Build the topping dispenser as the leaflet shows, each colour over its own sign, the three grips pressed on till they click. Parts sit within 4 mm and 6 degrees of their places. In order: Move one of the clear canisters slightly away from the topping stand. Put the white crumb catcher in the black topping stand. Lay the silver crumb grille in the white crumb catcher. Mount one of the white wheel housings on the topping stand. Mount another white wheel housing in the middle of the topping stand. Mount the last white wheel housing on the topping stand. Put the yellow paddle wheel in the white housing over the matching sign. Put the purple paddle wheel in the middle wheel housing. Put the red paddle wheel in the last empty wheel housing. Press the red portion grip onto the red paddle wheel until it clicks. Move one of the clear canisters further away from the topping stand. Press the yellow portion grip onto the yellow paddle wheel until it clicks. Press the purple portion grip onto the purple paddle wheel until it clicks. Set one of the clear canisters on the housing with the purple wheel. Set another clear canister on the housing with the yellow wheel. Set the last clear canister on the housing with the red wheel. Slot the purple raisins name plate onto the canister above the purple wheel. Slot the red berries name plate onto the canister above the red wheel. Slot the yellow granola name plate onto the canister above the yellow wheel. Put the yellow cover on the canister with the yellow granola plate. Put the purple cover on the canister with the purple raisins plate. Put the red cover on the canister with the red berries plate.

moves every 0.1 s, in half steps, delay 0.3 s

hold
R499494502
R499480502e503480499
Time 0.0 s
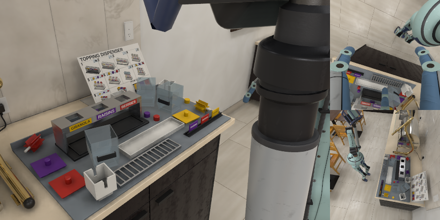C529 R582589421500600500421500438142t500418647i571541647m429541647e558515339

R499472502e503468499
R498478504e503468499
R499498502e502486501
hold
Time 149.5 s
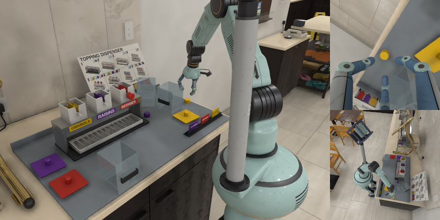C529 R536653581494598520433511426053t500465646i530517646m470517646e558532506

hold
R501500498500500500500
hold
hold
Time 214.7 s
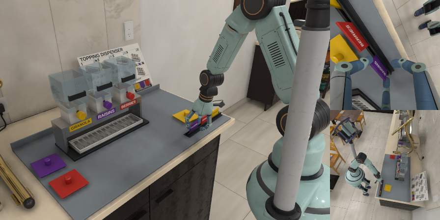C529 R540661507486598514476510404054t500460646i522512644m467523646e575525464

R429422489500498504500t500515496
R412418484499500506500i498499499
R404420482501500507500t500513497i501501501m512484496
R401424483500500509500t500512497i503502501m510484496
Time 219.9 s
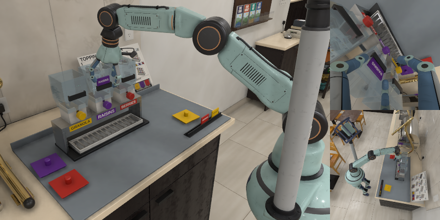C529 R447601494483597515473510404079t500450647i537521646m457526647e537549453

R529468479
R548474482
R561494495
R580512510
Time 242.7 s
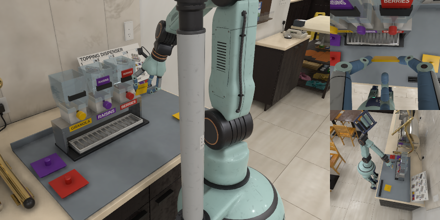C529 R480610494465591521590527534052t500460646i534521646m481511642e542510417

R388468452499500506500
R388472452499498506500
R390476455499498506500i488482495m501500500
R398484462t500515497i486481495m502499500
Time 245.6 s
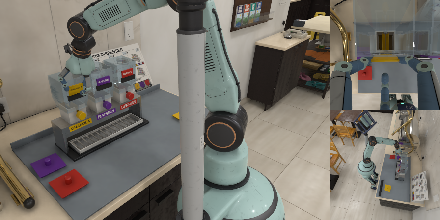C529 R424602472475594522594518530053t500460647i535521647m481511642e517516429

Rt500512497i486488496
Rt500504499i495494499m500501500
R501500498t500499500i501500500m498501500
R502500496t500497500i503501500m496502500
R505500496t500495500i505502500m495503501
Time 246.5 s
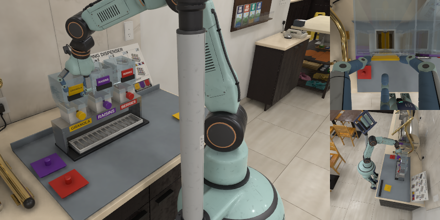C529 R424602471476595522594517530061t500456647i539523647m477513643e516516429

Ri498499500m496503500
Rm498501500
hold
hold
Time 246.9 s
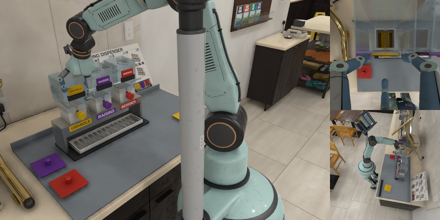C529 R425602471476595522594517530081t500451647i543525647m460523647e517516428

R510486489
R521472481
R517476484
hold
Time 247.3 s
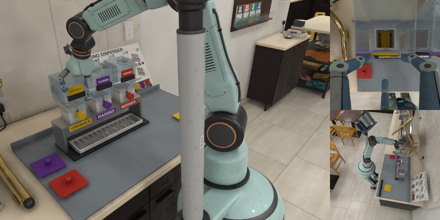C529 R425602471476595522594517530081t500451647i542525647m459524647e517516428

hold
hold
hold
hold
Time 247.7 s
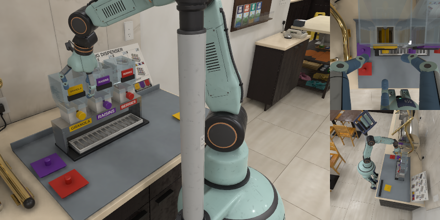C529 R428598468476594522594517530081t500451647i542525647m459524647e521514426

R517494511t500511500i491494500m509495500
R536490527499500497500t500512500i490494500m510494500
R560500544497502496500t500512500i490494500m510494500
R576518557496502495500t500512500i489494500m510494500
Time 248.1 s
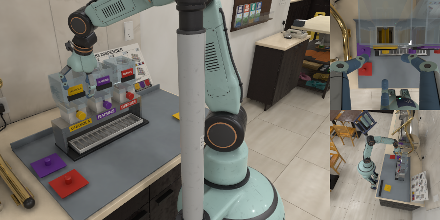C529 R428598468476595522594517530081t500451647i542525647m459524647e521514427

R588530565496502495500t500504499i495497499m505497499
R590536566496502495500t500504500i496498500m503498500
R593542568494502495500t500504499i495497498m504498499
R593546570495502493500t500510498i489494497m510494497
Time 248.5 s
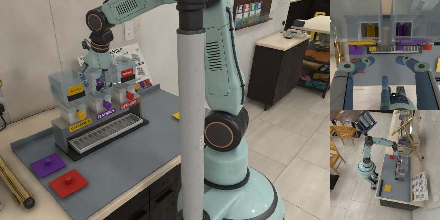C529 R442600478479596520595515529051t500467647i530517647m471517647e527513427

R591548569495504493500t500502499i497498499m503499499
R589548568495504493500t500505499i492496498m508496498
R592550567494504490500t500496502i504502502m496502502
R590550566494502490500m496502502
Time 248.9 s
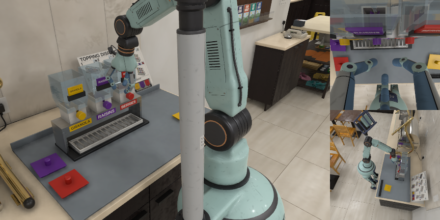C529 R462609493482597516595513527036t500474645i522513645m478513645e530512428

R588552565493502492500t500496501
R590554566495504493500
R586554564495504493500
R586556564496502491500
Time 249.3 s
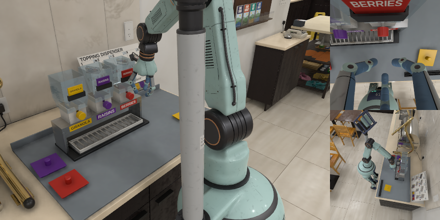C529 R482620507488599511597509524040t500471647i524514646m476514646e529514436

R585558566496502491500
R585560566495504493500
R583560562495504493500
R584564561495502493500
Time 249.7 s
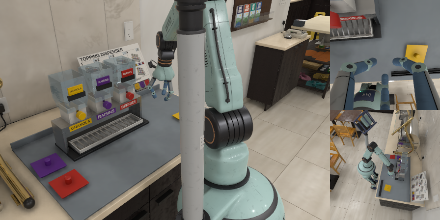C529 R502632521493600506597506522042t500470646i525514647m475514647e528519449

R576564557496502494500
R568564552498502495500
R551558537500500496500
R533548524
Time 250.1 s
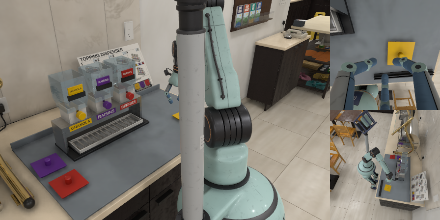C529 R520646535497600501598503519042t500470646i525514647m475514647e531527466

R514526512501500498500
hold
R500500500
hold
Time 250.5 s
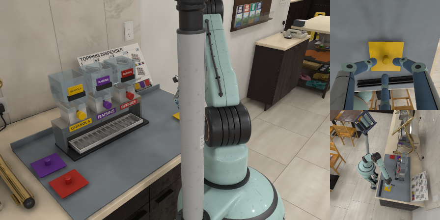C529 R530657542499600500598501519042t500470646i525514647m475514647e534536478

hold
R500514500t500505500i496498500m504498500
R500530500500502500500
R500538500i495498500m504498500
R498534499t500505500i495497500m504497500
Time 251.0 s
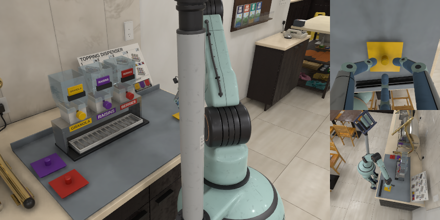C529 R530658542500600500598500519042t500470646i525514647m475514647e534537478

R498520499t500505500i496497500m504497500
R501506498i496497500m504497500
Rt500505500i495497500m505498500
Rt500505500i495498500m505498500
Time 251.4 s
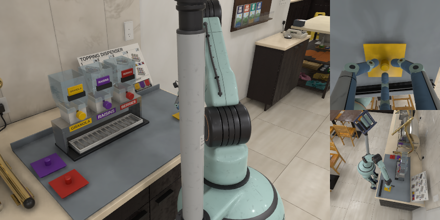C529 R530664542500600500598500518032t500476646i520512647m479512647e534540482

Rt500505500i495497500m505498500
Rt500499500i500500499m504497500
Rt500506498i492495496m507496497
Rt500517491i478487486m520488487
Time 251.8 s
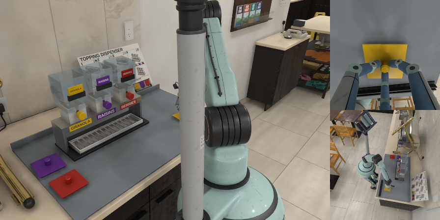C529 R530665542500600500598500518021t500482647i516509647m484509647e534540482

Rt500523487i472484480m526485480
Ri473485481m525485481
Rt500521488
hold
R500496500
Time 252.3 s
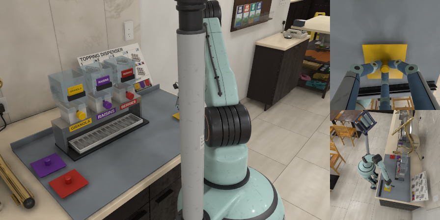C529 R530665542500600500598500518016t500484646i514508646m487508646e534540482

R496472498
R493442496
R486414493
R479396489t500522487i472484480m526485480
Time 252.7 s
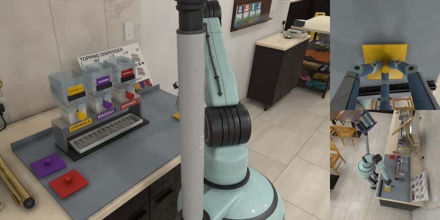C529 R530664542500600500598500518015t500484646i514508646m487508646e534540482

R470386485t500524485i469482476m529483476
R462384478t500527483i467481473m532481473
R452390471t500528482i465480470m533480471
R440396467500498500500
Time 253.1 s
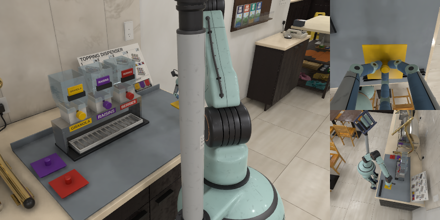C529 R526645540500600501598500518015t500484646i514508646m487508646e534532473

R431402463500496500500i465480471
R427408458
R423414456497498501500
R418420454497496501500
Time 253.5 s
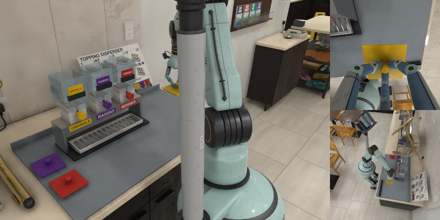C529 R515621534500600501598500519015t500484646i514508646m487508646e532522458

R413424451500496500500
R411428450500496500500
R407432448
R406436447499496502500
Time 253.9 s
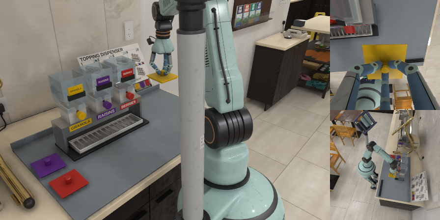C529 R498602523500600501598500521015t500484646i513507646m487508646e529518447

R403442448
R401446447497496501500
R399450446
R397454447499498502500
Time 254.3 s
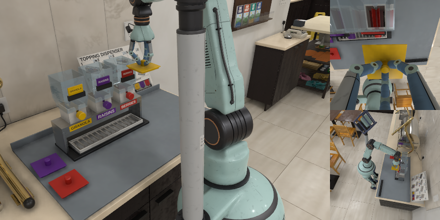C529 R475586510500600501597500524015t500484646i513507646m487508646e525516440

R395460446499496502500
R392464447
R389472448500498500500
R386482451
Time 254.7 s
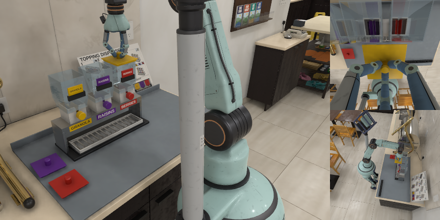C529 R452575499500600501596500527015t500484646i513507646m487508646e516519441

R386496455499498502500
R388512461
R401534474
R421552491
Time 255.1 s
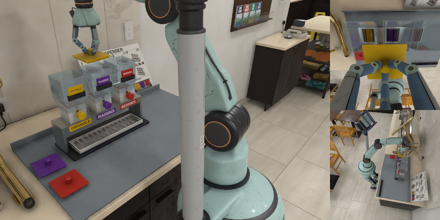C529 R431571489501600501596499528015t500484646i513507646m487508646e504525443

R453554503
R478548509
R492528507t500525485i468483475m530482475
Rt500520489i474486482m525485482
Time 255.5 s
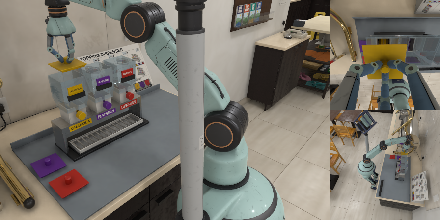C529 R412579485501600501596499528015t500484646i513507646m487508646e487538446

hold
hold
hold
R501502498
R501504498
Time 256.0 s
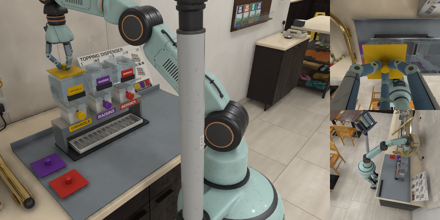C529 R410584486500600500596500528015t500484646i514508646m487508646e485541447

R501506498500502500500
R500510500
R500510500
R500510500
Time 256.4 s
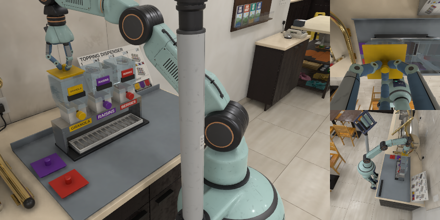C529 R410585486500600501596500528015t500484646i514508646m487508646e485540446

R500510500
R500510500
R500508500
hold
